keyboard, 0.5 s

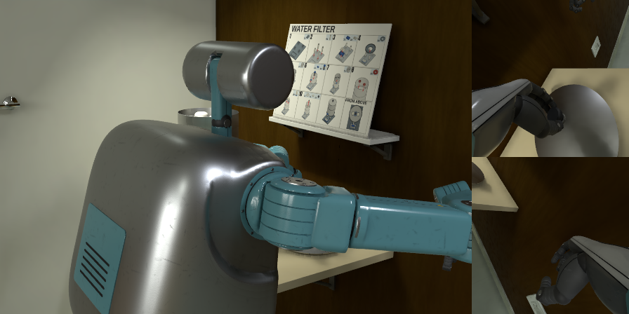R 509 546 1204, 0 100 0, 59 0 81, 20, tips 16 23 106, 17 72 108, 6 43 74. L 223 563 1521, -1 100 0, -100 -1 -8, 26, tips 16 -26 124, 23 -67 125, 6 -67 125. Base. Camera 618, 0 23 97, 100 -1 0

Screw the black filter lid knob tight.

L> d1 e45 x14 thumb -1 1 0 index 0 1 0
